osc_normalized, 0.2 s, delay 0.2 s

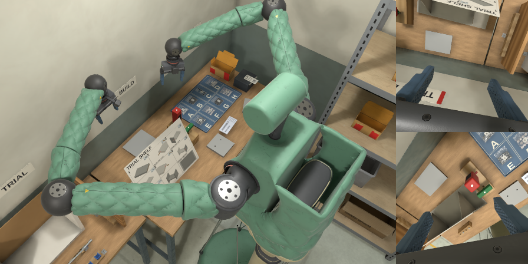R 752 -216 1253, -2 12 -99, -48 -87 -10, 97. L 772 192 1333, 0 -9 -100, -1 100 -9, 86. Base. Camera -150 740 2596, 35 -47 -81, -77 -63 4

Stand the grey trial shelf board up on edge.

[0.079, 0.075, -0.270, 0.061, 0.037, -0.190, -0.58, 0.051, -0.070, -0.287, -0.051, -0.002, 0.012, -0.24, 0.000, 0.000, 0.000]
